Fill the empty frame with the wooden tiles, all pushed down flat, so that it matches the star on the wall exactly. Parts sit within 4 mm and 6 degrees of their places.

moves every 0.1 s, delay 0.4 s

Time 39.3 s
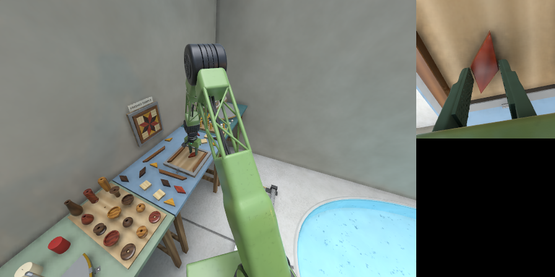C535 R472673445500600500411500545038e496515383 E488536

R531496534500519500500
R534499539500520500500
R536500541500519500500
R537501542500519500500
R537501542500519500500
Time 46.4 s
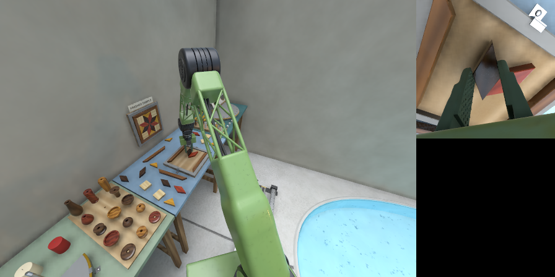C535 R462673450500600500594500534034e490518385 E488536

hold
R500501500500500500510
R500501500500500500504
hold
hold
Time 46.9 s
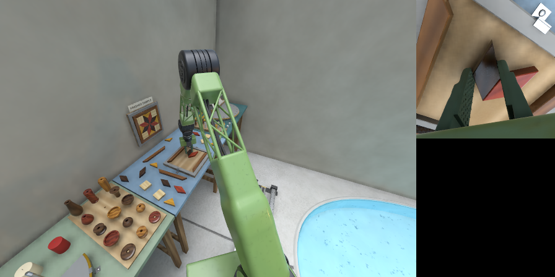C535 R462675450500600500594500534034e490519386 E488536

hold
R500497501
R500493501
R501489503500499500500
R501488507500496500500
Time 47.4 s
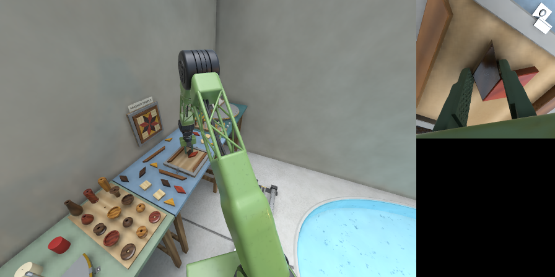C535 R463675450500600500594500534038e490520386 E488536

R502489516500491500500
R502491525500486500509
R503493535500484500500
R504495544500482500500
R505498550500481500500
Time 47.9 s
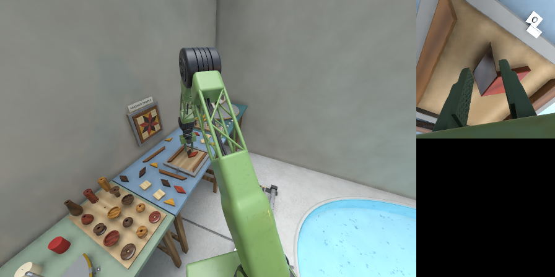C535 R463670453500600500592500540038e491518385 E488536

R505501553501481500500
R505501554501482500500
R506501555500482500500
R505502555500481500500
R505504554501481501500
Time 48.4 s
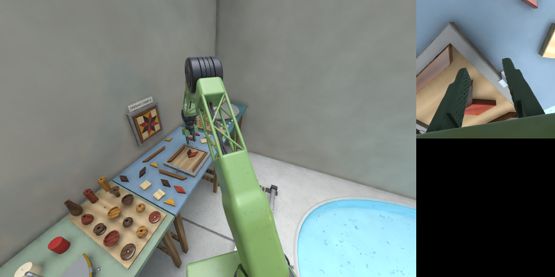C535 R465668477500600500573500568047e494528396 E488536

R505508550501481501500
R505511544501482500500
R503512534501484500500
R502510525501487500500
R501507515501491500500
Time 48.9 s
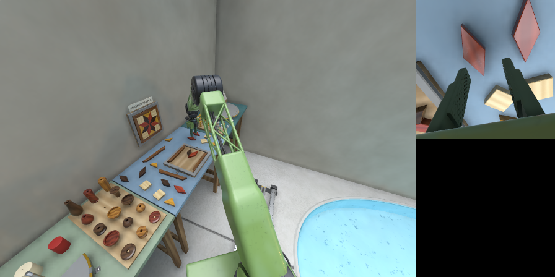C535 R468669506500600499545501589047e497548411 E488536

R501505508500495500500
hold
R500501501
hold
hold
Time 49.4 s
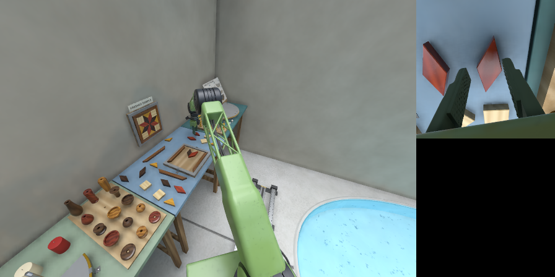C535 R469674518500600500525500597047e498560418 E488536

R500505500
R500510500
R500510500500499500500
R500506500501499500479
R500503500
R500502500
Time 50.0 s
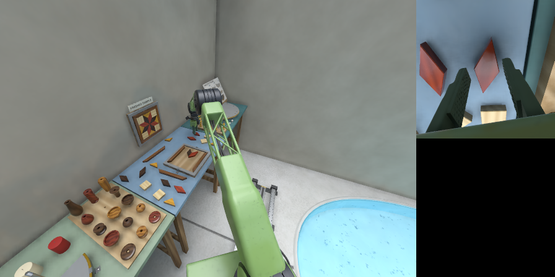C535 R469675519500600500525500597047e497562419 E488536

hold
hold
hold
hold
R500494500
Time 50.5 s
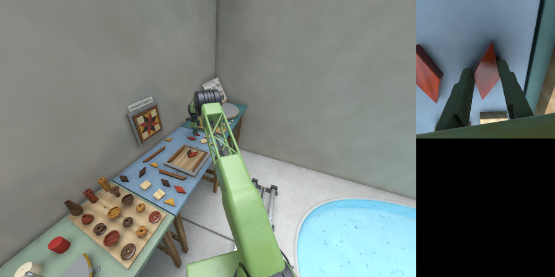C535 R469678519500600501524500597034e497562419 E488536

R500488499
R500482497
R498482493499501500500
R496482486499502500500
R495483478500503500500
R494487468500503500500
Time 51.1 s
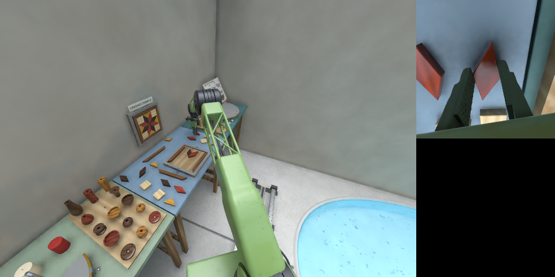C535 R469674518500600501524499597034e498559418 E488536

R492491461500503500500
R490495455500503500500
R489498452499504500500
R489500451499504500500
R489500451499504500500
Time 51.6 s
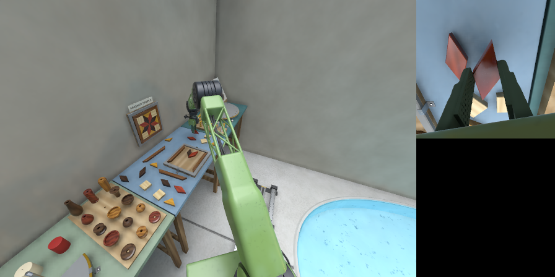C535 R467666507500600500528500596034e496545409 E488536

R489499451499503500500
R489500451499503499500
R489501451500503500500
R489502451500504500500
R491504455499504500500
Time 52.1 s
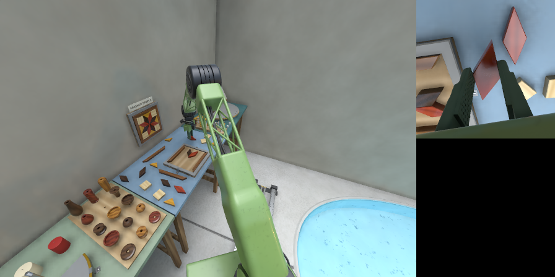C535 R461666480499600500535500594034e492528395 E488536

R491506461499503500500
R493506470499503500500
R495506478499503500500
R497505487
R499503492
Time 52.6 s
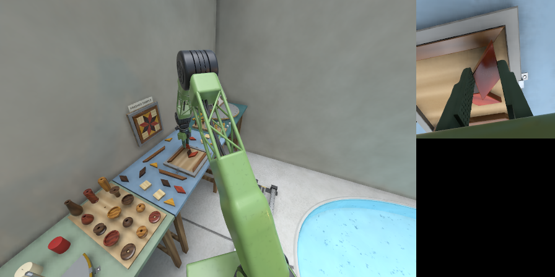C535 R455667455500600500541500591034e487518383 E488536

hold
hold
hold
R500501500
R500502500
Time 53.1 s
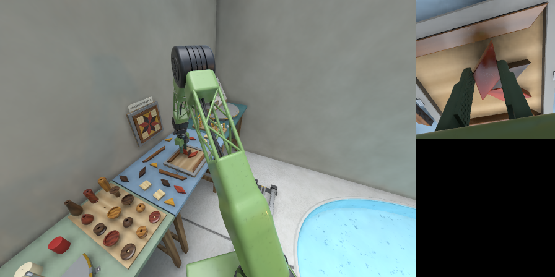C535 R453669446500600500544500590034e485516381 E488536

R500504501
R500505501
R500506500
R500505500
R500506500
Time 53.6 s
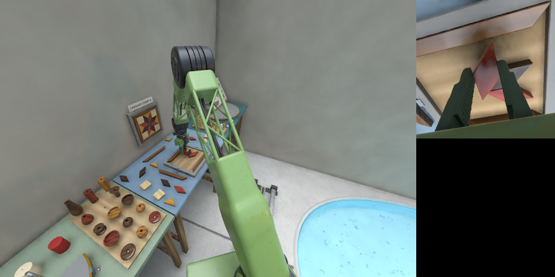C535 R453670446500600500544500590034e485517381 E488536

R500506500
R500505500501500500500
R500505500
R500505500
hold
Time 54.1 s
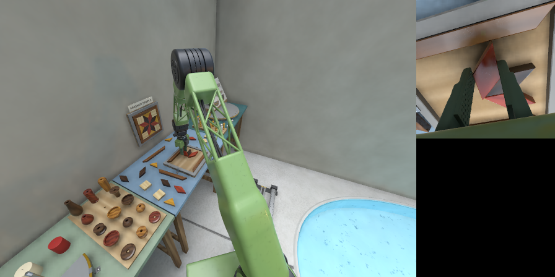C535 R453674446500600500544500590034e484519383 E488536

R500502500
R500502500500500500490
hold
hold
hold
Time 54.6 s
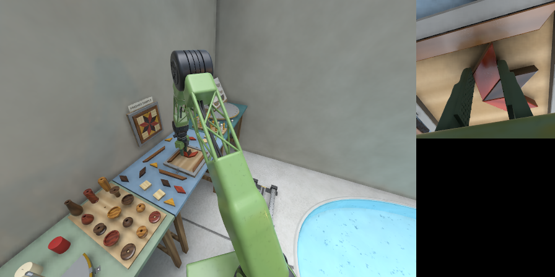C535 R453675446500600500544500590034e484520383 E488536

R500500500
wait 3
R500500500500500500510
R500500500500500500505
hold
R500498500
R500495501
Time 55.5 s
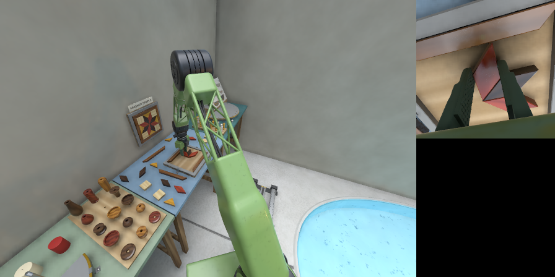C535 R453675446500600500544500590038e484519383 E488536

R500491503500501500500
R501488507500502500500
R502488514500504500500
R503490523500506500508
R505493533500507500500
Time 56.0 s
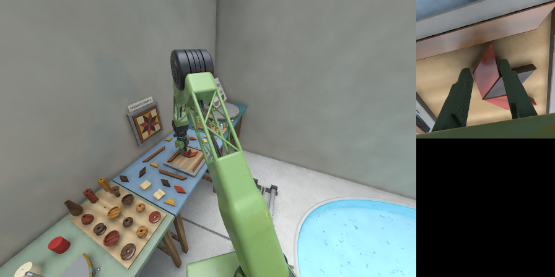C535 R453673447500600500544500590039e485519382 E488536

R506495541500508500500
R507498547500509500500
R507500551500509500500
R508502552500508500500
R507504551501508500500
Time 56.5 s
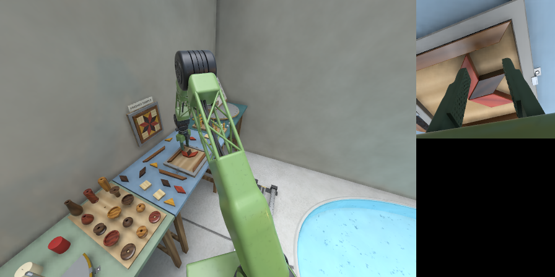C535 R455668461500600500554500584047e488522387 E488536

R507508548501508500500
R506510543501508500500
R505512534501508500500
R504510525501507501500
R502507515
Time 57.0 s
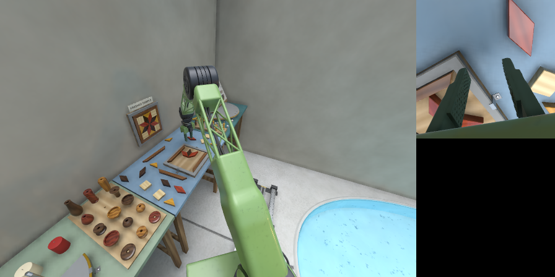C535 R459669488500600500567500575047e491537401 E488536

R501505508500502500500
R500502503
R500501501
hold
hold
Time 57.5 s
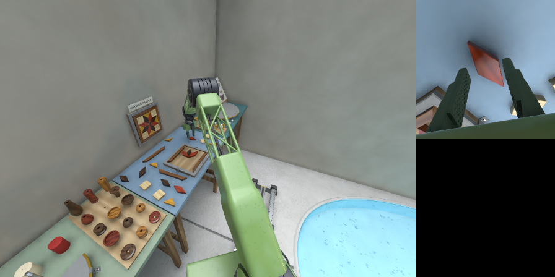C535 R461674500500600500574500567047e492547409 E488536

R500506500
R501510500
R501510500
R500505500500500500479
R500503500
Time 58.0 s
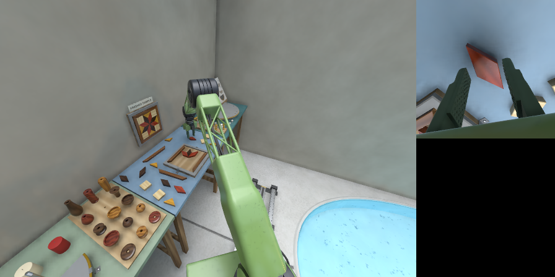C535 R461675501500600500574500567047e492548409 E488536

R500502500
hold
hold
hold
hold
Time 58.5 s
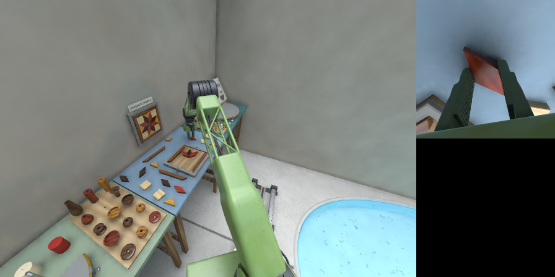C535 R461678501500600500574500567034e492549410 E488536

R500494500
R500488499
R499482497500498500500
R499481493500495500500
R498481486500491500500
R497483478500486500500
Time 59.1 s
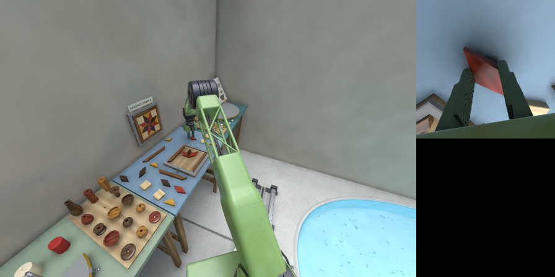C535 R461675500500600500574500567034e492548409 E488536

R496487468500483500500
R495492461500481500500
R494495456500481500500
R494499453499481500500
R494499451499481500500
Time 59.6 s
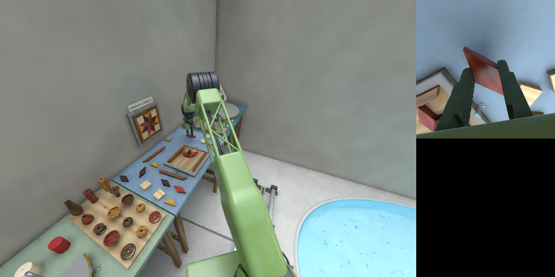C535 R460667491500600500559500581034e492536401 E488536

R494500451499481499500
R494499452500480499500
R493500452500480500500
R494501451499481500500
R494502452499481500500
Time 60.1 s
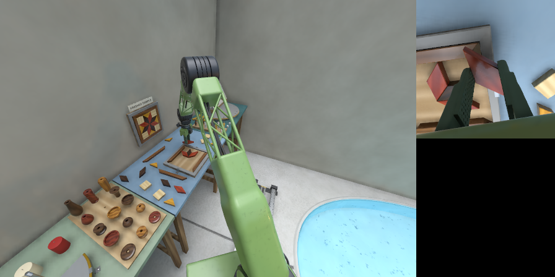C535 R457665465500600500526500596034e489522388 E488536

R494505456499481500500
R495506461499481500500
R496507469499483500500
R497505478500486500500
R498504487500491500500
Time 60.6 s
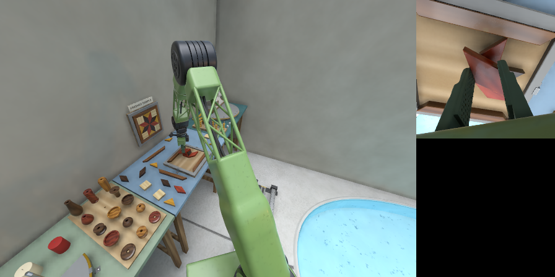C535 R454666440500600500489500599034e486512376 E488536

R499503493500496500500
R500501497
hold
hold
hold
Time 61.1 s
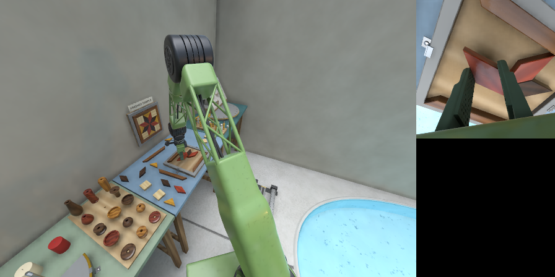C535 R452669429500600500468500595034e483510372 E488536

hold
R500502500
R501503500
R500505501
R500505501500499500500
R500506500
R500505500500500500500
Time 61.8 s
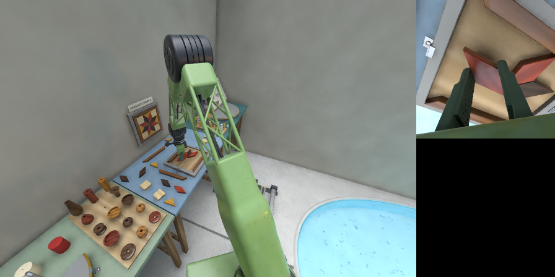C535 R452670428500600500468500595034e483510372 E488536

R500505500
R500506500
R500506500
R500506500
R500504499
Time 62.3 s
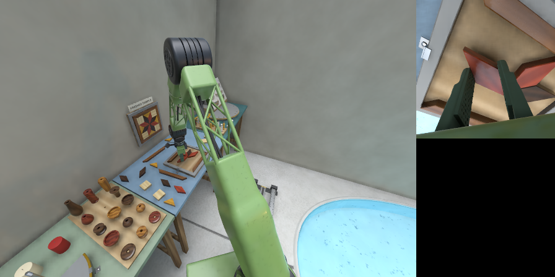C535 R452673429500600500468500595034e482512374 E488536

hold
hold
R500500500
hold
hold
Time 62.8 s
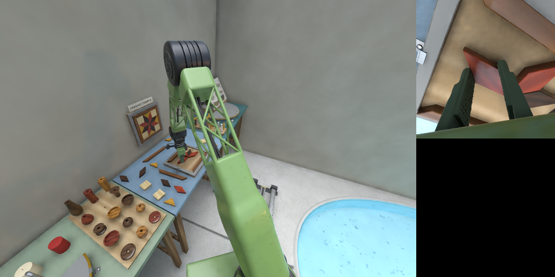C535 R452675428500600500468500595034e482513375 E488536

hold
hold
R500500500500500500510
R500500500500500500504
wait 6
R500499500
R500495500
R501491501
R503489504
R505488509
